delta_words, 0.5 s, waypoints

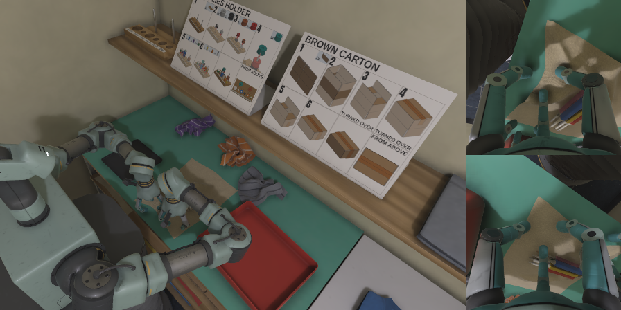R -150 1006 621, 0 100 0, -70 0 71, 50, tips 0 -33 147, 28 16 147, -29 16 147. L -265 1029 705, 1 100 2, -25 -1 97, 44, tips 0 31 147, 25 -14 146, -26 -15 146. Base. Camera 1043, 4 71 70, 100 -6 0

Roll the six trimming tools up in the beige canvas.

R right 0 open 1t500500500i500500500m500500500 L left 3 down 8 away 1 tipnear 1 open 11t500506501i506496502m496497502 B500500500
